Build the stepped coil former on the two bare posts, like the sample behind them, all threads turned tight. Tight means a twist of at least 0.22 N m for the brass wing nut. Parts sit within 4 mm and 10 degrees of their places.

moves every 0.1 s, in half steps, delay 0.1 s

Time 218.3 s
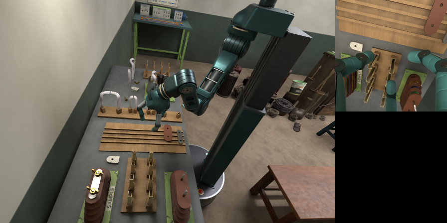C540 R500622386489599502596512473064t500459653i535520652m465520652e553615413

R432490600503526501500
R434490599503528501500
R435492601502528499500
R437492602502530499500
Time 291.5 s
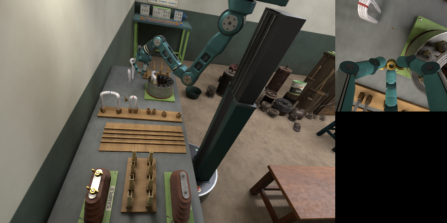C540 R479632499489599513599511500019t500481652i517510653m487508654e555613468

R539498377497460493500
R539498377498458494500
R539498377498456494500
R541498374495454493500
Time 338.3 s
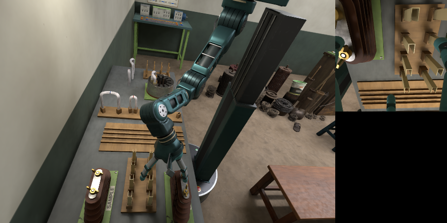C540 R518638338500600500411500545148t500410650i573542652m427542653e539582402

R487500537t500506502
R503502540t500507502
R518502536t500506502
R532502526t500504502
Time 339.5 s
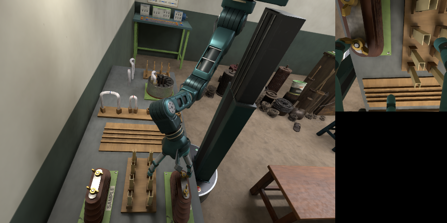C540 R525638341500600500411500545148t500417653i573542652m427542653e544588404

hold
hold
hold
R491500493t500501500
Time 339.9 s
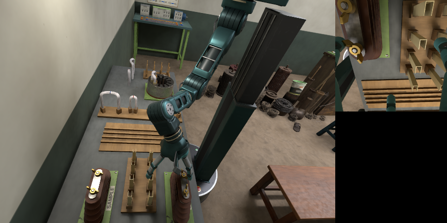C540 R525638340499600500411500545148t500413651i573542652m427542653e544588404

R481500486t500501501
R471500486t500502501
R464500495
R463502510t500504501
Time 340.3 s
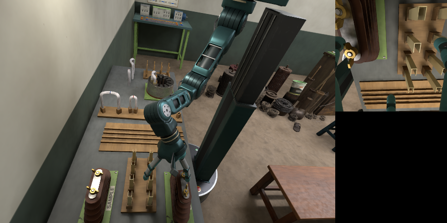C540 R520638338500600500411500545148t500412651i573542652m427542653e540582401

R469502525t500504502
R482500535t500505502
R498500539t500505502
R513502538t500505502
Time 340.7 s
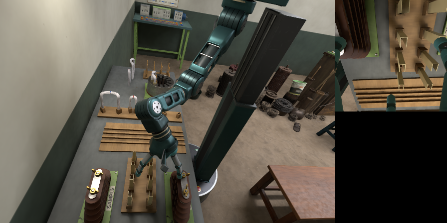C540 R515638343499600499411500546148t500414652i573542652m427542653e539586406

R525502531
R537500518
R540500504
R536500488t500497499
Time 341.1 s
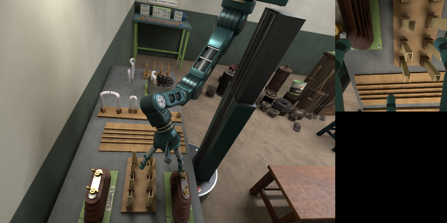C540 R520638348499600499411500546148t500421654i573542652m427542653e544593410

R529500476t500496498
R518500469t500494498
R506500467t500493497
R496500469t500493497
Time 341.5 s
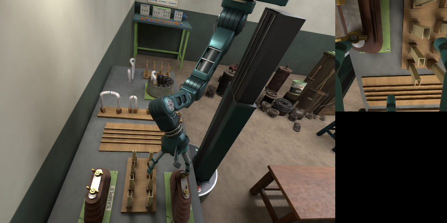C540 R525638344499600500411500546148t500419654i573542652m427542653e545590406

R490502474
R481502479t500496499
R477502485
R477500492t500501501
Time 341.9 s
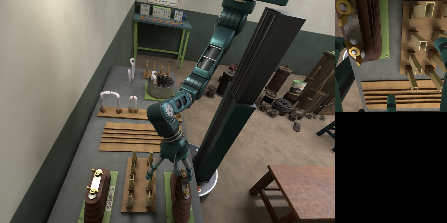C540 R523639339500600500411500545148t500412651i573542652m427542653e542585402

R477500496
R477500501t500504501
R478500504t500505502
R480502510t500506502
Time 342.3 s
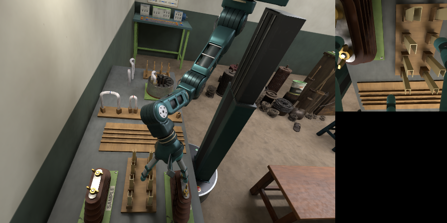C540 R519639338500600499411500545148t500410650i573542652m427542653e540582401

R482500514t500507503
R484500515t500509504
Rt500510504
R498500501t500512505
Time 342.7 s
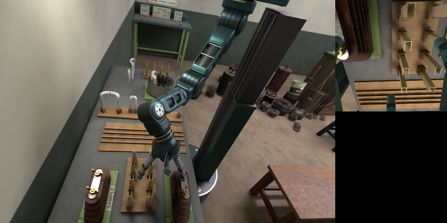C540 R517639339499600499411500545148t500409650i573542652m427542653e539583402

R503498492t500513505
R502498493t500513505
Rt500510503
hold
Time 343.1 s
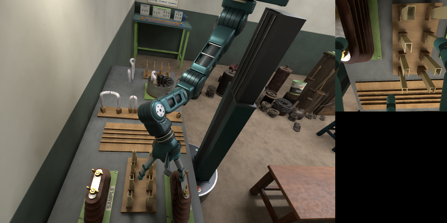C540 R518638338500600499411500546148t500416653i573542652m427542653e539582401

hold
Rt500506502
Rt500505502
Rt500504501
R494502507
R494502511t500504501
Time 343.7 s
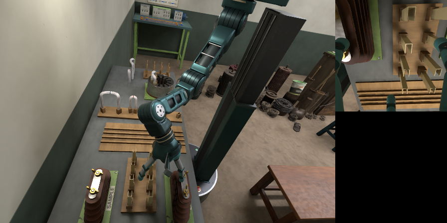C540 R518638338500600499411500546148t500417653i573542652m427542653e539582401

R493502516
R490502519t500505502
R492500523
R493500526
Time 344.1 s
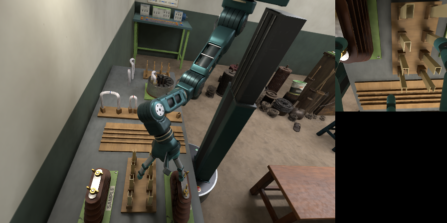C540 R517639339499600499411500546148t500414652i573542652m427542653e539584403

R498500527
R501500530502502499500t500508503
R512502542501524497500
R527500558501546497500
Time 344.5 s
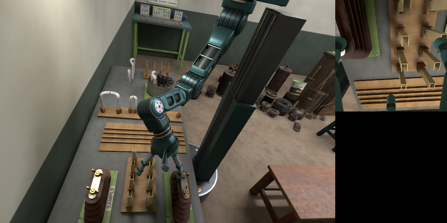C540 R516638342499600499414500551148t500413652i573542652m427542653e541589408

R539500566501558497500t500509503
R548500563501560497500
R556500555501560497500t500509503
R562500549503560497500
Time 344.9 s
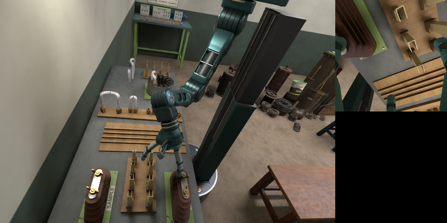C540 R523639352499600499446500584148t500414652i573542652m427542653e552603421

R570500541503558497500t500510503
R574500535501558497500
R577500526501554497500
R576500517501548497500
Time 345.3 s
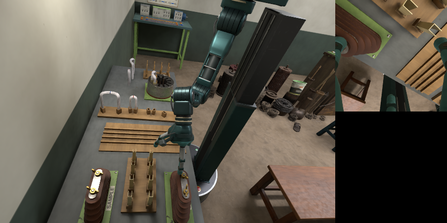C540 R534639357499600500493500600148t500413652i573542652m427542653e563610429

R561500512499526498500t500511504
R549500509t500512504
R542500509
R544500508t500512504
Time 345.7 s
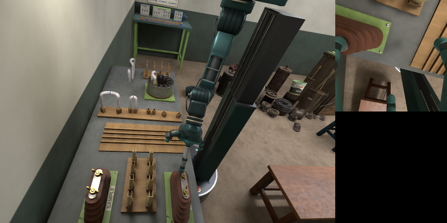C540 R541639358498600500516501599148t500414652i573542652m427542653e567611431

R547500509t500512504
R549500509
R549500509t500513504
Rt500514504
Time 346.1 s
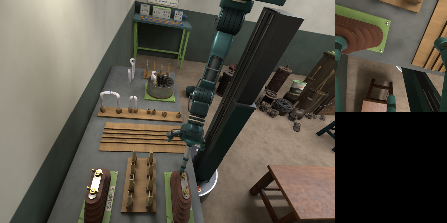C540 R542639358498600500519501598148t500413652i573542652m427542653e568612431

Rt500515505
hold
Rt500516505
Rt500517505
R542498507
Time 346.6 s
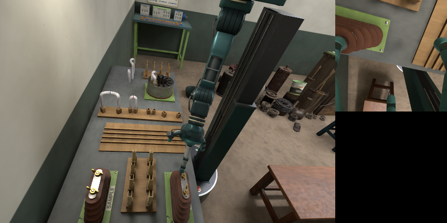C540 R542639358498600500521501598148t500412651i573542652m427542653e568612431

R530498505t500518506
R518498502
R507498502t500517505
R498500501
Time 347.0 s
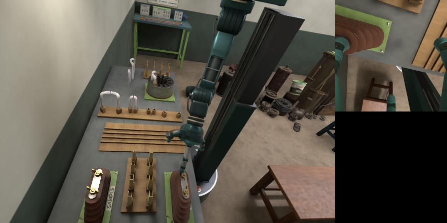C540 R541638357499600500517501599148t500418654i573542652m427542653e567611430

R490500502t500513503
R484500504t500510502
R489500504t500504501
Rt500493498
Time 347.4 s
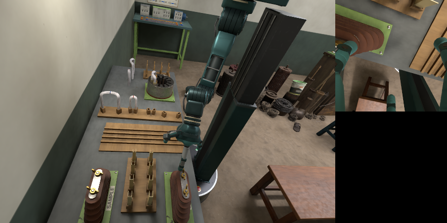C540 R538638357499600500511500599142t500429656i573542652m427542653e564610429

Rt500488497
Rt500489497
Rt500493498
hold
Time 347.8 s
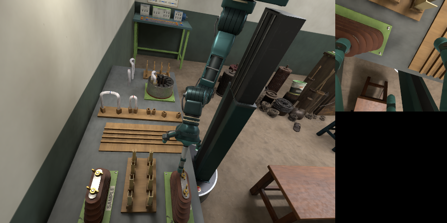C540 R538638357499600500510500599148t500416653i573542652m427542653e564610429

R503500501
hold
R505502502
R510502504500502500500
R516500507
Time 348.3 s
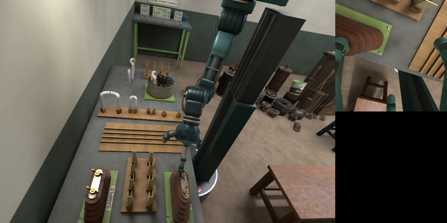C540 R538639358499600500510500599148t500416653i573542652m427542653e565611430

R517500504
R519500503t500501500
R522500502
R527500502
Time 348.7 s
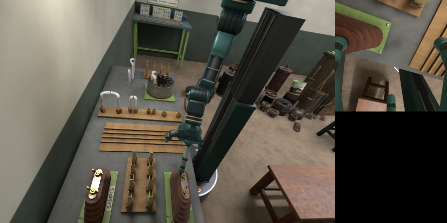C540 R540639359499600500513500599148t500413652i573542652m427542653e566611431

R530498501t500504501
R535498501
R539498502t500506502
R544498502
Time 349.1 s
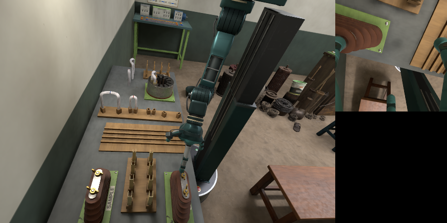C540 R541639359498600500517500599148t500412651i573542652m427542653e567611431

R548498502t500508503
R548498502
Rt500510504
Rt500512504
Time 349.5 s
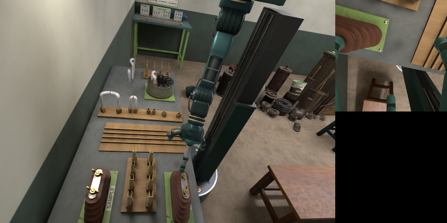C540 R542639359498600500521500598148t500410650i573542652m427542653e568612432

Rt500513505
Rt500514505
Rt500515505
Rt500516505
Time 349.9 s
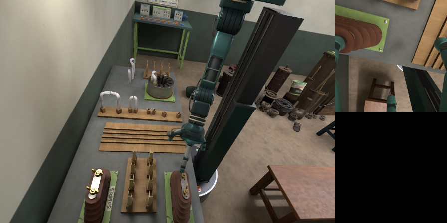C540 R542639359498600500522500598148t500411651i573542652m427542653e568612432

R532498500t500516505
R510496498t500517505
R494494496t500516505
R483496496t500514504
R482488498
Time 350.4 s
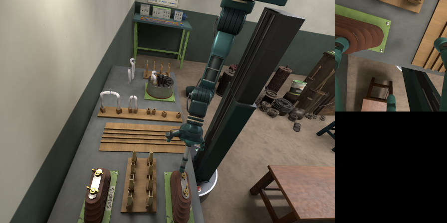C540 R540638357499600500516500599148t500420654i573542652m427542653e566610429

R488470503t500507502
R497450508t500499500
R507436517500498500500t500490497
R517432528t500489497
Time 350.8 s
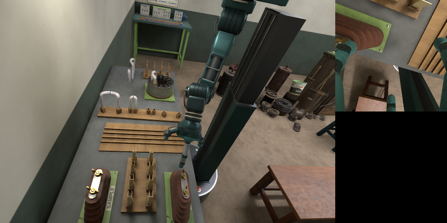C540 R538631359499600500511500599144t500427656i573542652m427542653e563609426

R525436537t500491497
R527448541
R522466534
R513482523
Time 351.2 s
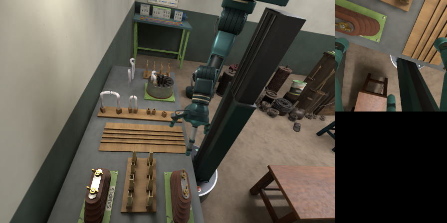C540 R543618366499600499512501599148t500416652i573542652m427542653e564609426

hold
hold
hold
hold
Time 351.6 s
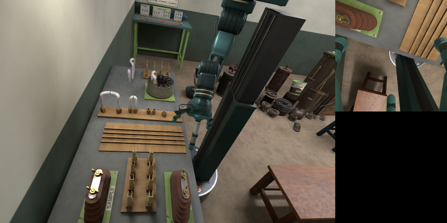C540 R544617368499600500511500599148t500416652i573542652m427542653e564609426

hold
hold
hold
hold
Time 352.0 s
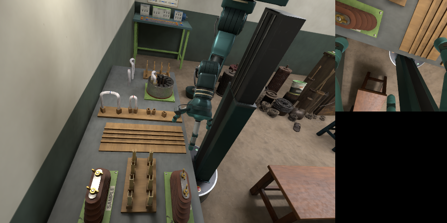C540 R544617368499600500512500599148t500416652i573542652m427542653e564609426

hold
hold
hold
hold
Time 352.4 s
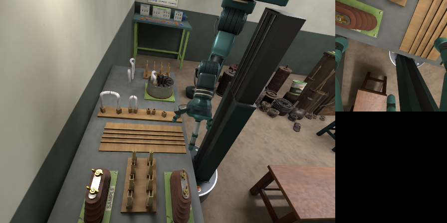C540 R544617368499600500512500599148t500416652i573542652m427542653e564609426

hold
hold
hold
hold
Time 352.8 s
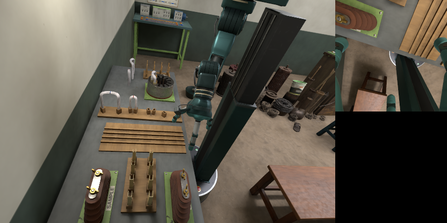C540 R544617368499600500512500599148t500416652i573542652m427542653e564609426

done
